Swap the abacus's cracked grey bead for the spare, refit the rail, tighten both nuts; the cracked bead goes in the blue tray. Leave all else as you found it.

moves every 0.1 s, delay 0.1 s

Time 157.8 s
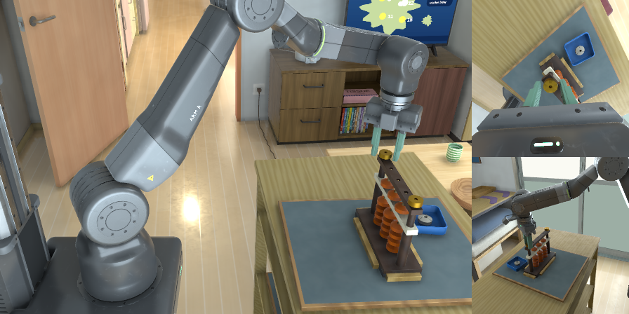C530 R585636482500600500595500468038e503542455

R499499499501447500500
R499499499500447499500
R499499500500447499500
R499499499500446500500
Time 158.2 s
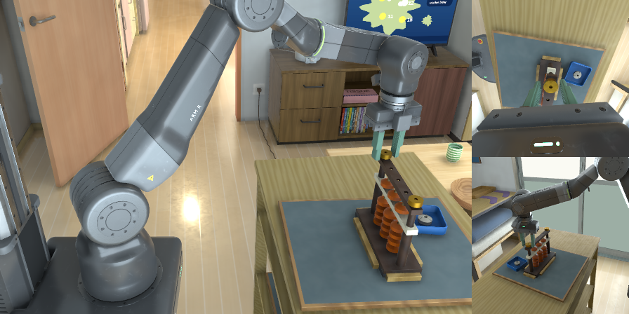C530 R585636482500600500588500547038e503542455

R499499499500446500500
R499499499500447500500
R499499499500447500500
R499499499500447500500
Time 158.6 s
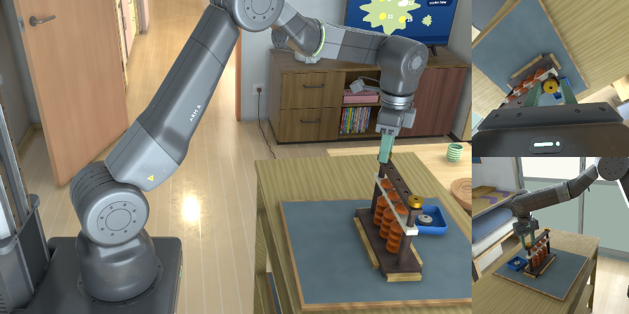C530 R585636482500600500525500597038e503542455

R499499499500447500500
R499499499500446500500
R499499499500446500500
R499499499500447499500
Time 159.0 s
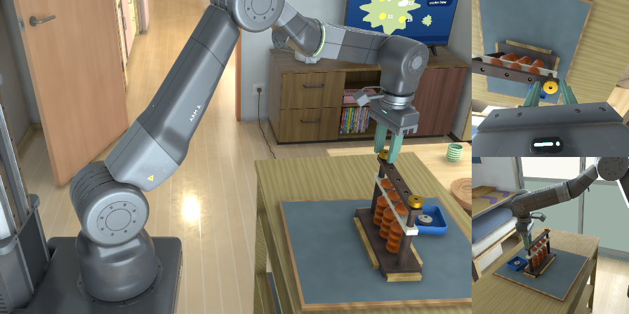C530 R585636482500600500446500584038e504542455

R499499499500447499500
R498499499500447500500
R499499499500447500500
R499499499500446500500
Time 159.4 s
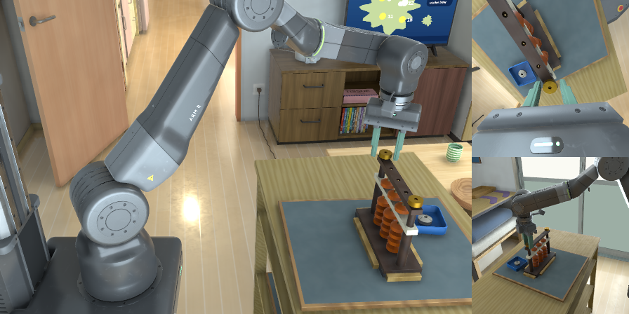C530 R585636482500600500402500518038e503542455

R499499499500446500500
R499499499500447500500
R499499499500447499500
R499499499500447499500
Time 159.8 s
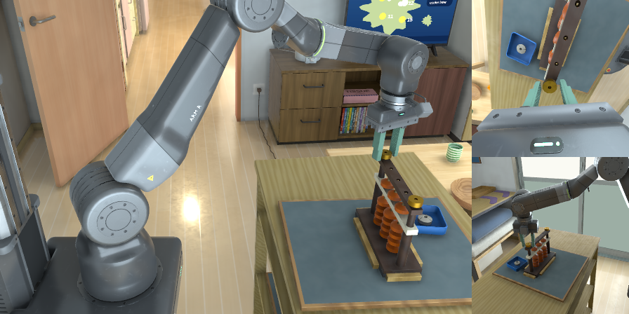C530 R585636482500600500420500440038e503542455

R499499499500447500500
R499499499500446500500
R499499499500446500500
R499498499500447500500
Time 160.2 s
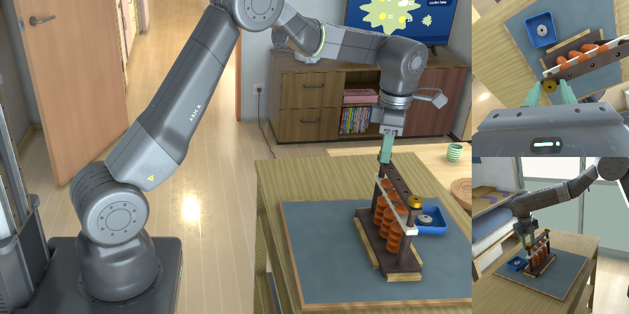C530 R585636482500600500490500400038e503542455

R499499499500459500500
R499499499500481500500
hold
hold
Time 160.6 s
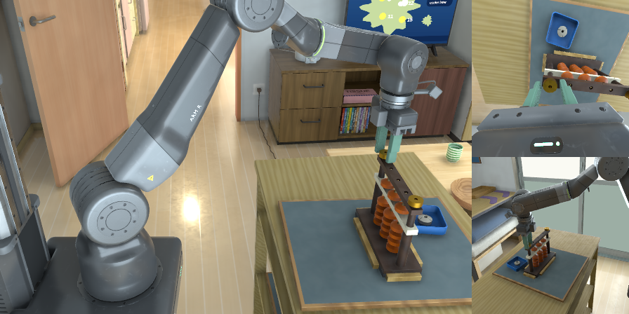C530 R585636482500600500527500404038e503542455

R499499499501500500485
hold
hold
hold
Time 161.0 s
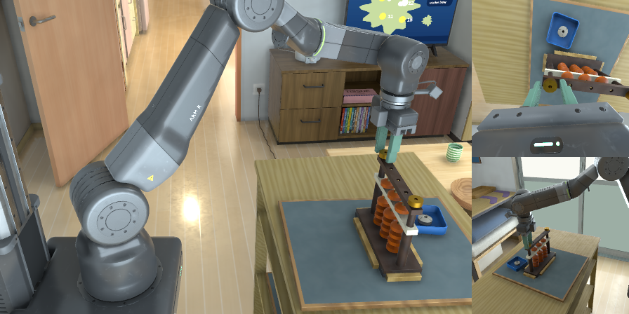C530 R585636482500600501527501404027e503542455

hold
hold
R499499499500504500494
R499499499500523500500
R499499499500543500500
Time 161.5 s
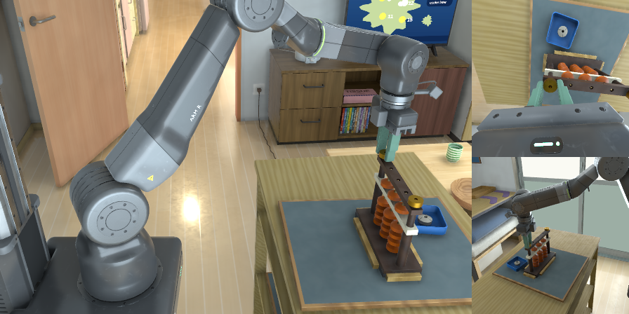C530 R585636482500600501520501402027e503542455

R499499499500552500500
R499499499500553500500
R499499498500553500500
R499499498500553500500
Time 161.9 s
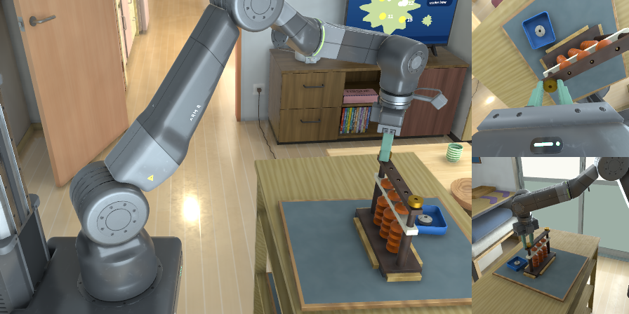C530 R585636482500600501445501417027e503542455

R499499498500553500500
R499499498500554500500
R498499498500554501500
R498499498500553501500
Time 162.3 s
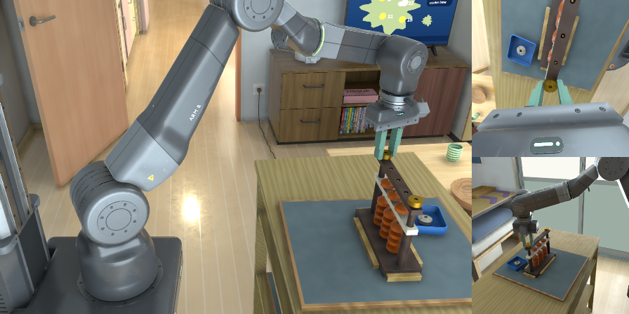C530 R585636482501600500401501484027e503542455

R498499497500553501500
R498499497500554501500
R498499497500554501500
R497499498501553501500
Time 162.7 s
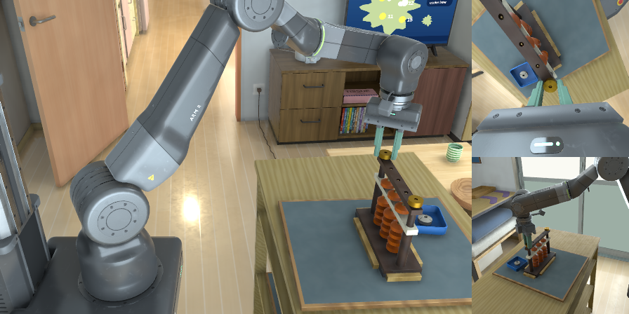C530 R586636482501600500421501561027e503542455

R497499498501553500500
R497499498501554501500
R497499498501554501500
R497500498501553501500
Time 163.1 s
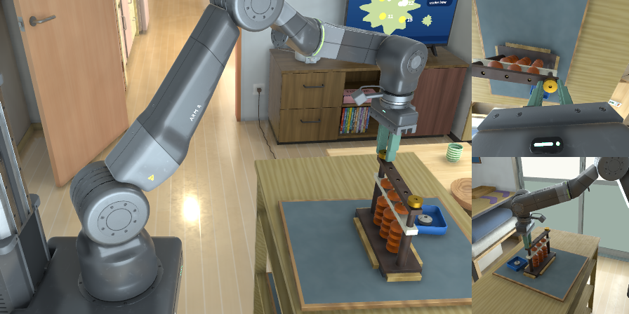C530 R586636482501600500491500600027e503542455

R497500498501553501500
R497500499501554501500
R497500499501554500500
R497499499501553500500
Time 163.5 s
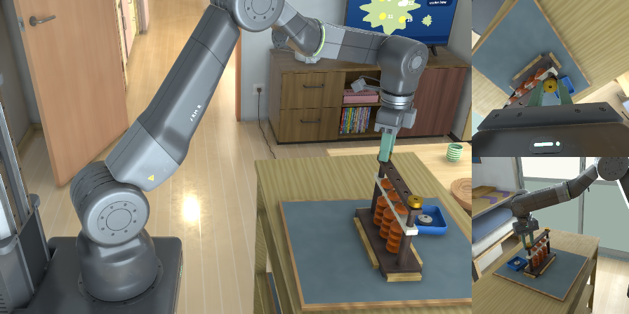C530 R585636482500600499567500574027e503542455

R498500499501553500500
R498500499501553500500
R498499499501553500500
R498499500501554500500
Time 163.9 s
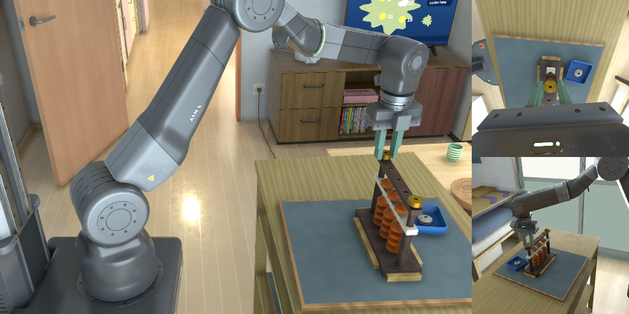C530 R585636482500600500600500502027e503542455

R498499500501554499500
R498499500500549499511
R498499499500530500500
hold
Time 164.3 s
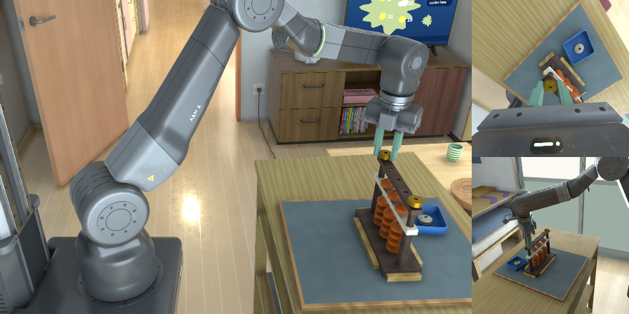C530 R585636482500600500574500433029e503542455

R499499499500502499500
R500500500500497499500
R499499500500477500500
R499499499500457500500
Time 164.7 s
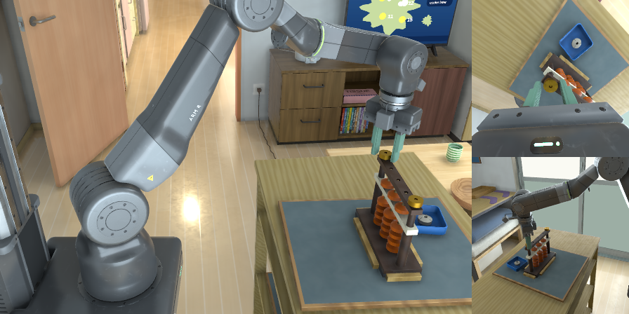C530 R585636482500600500576500435038e503542455

R499499499500449500500
R499499499500447500500
R499499499500447500500
R499499499500447500500
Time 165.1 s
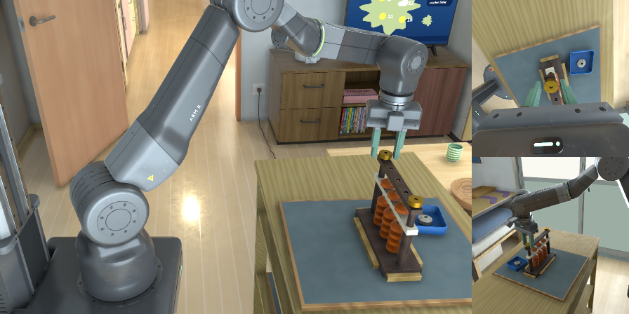C530 R585636482500600500600500508038e503542455

R499499499500447500500
R499499499500447500500
R499499499501447500500
R499499499501448500500
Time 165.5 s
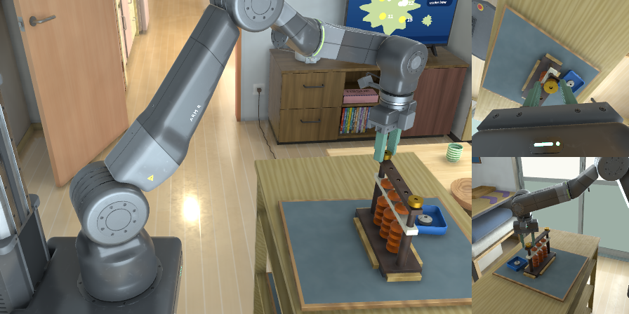C530 R585636482500600500563500578038e503542455

R499499499500448500500
R499499499500447500500
R499499499500447500500
R499499499500447499500
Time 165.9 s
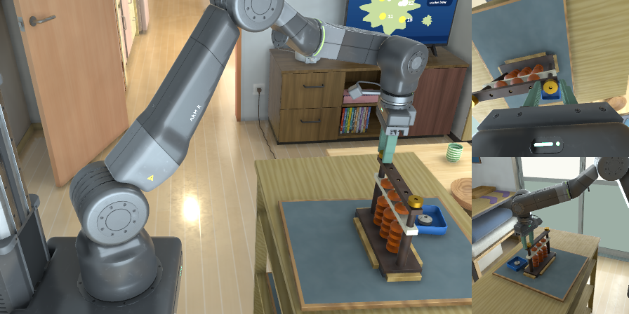C530 R585636482500600500487500599038e503542455

R499499499500447499500
R499499499500447500500
R499499499500447500500
R499499499500451500500
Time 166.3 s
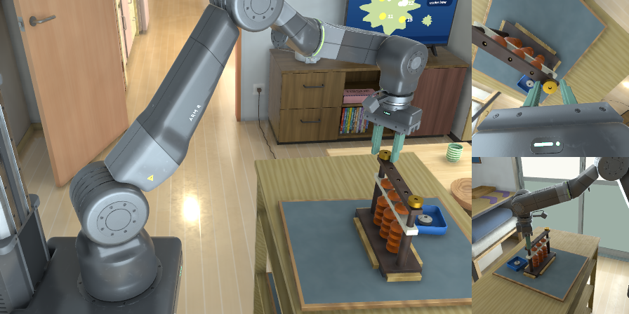C530 R585636482500600500419500558038e503542455

R499499499500470500500
R499499499500490500500
hold
hold
